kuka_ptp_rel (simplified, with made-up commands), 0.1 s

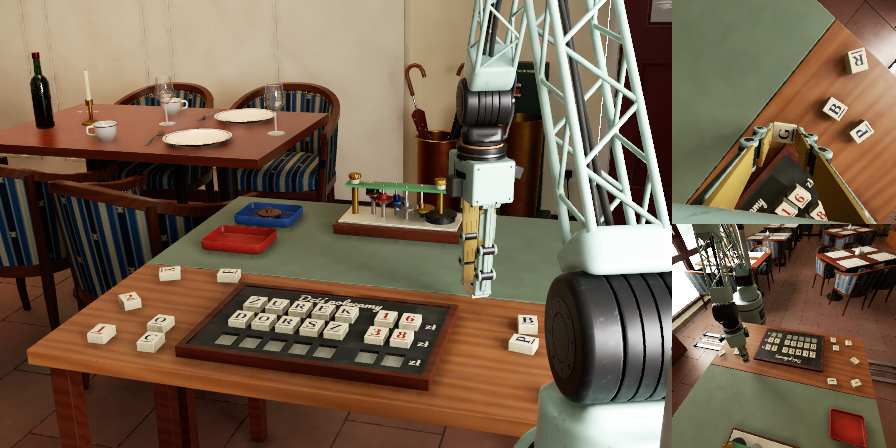R joints 69 33 118 1 28 -101, 271 -614 69, 1 0 -100, -53 85 0, 43. Torso joints 12. Base. Camera 79 854 690, 29 -90 -33, -95 -30 -2

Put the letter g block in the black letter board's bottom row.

PTP_REL {A1 -2.26, A2 -0.49, A3 0.56, A4 -0.11, A5 -0.25, A6 4.12}
GRIP(33.9)
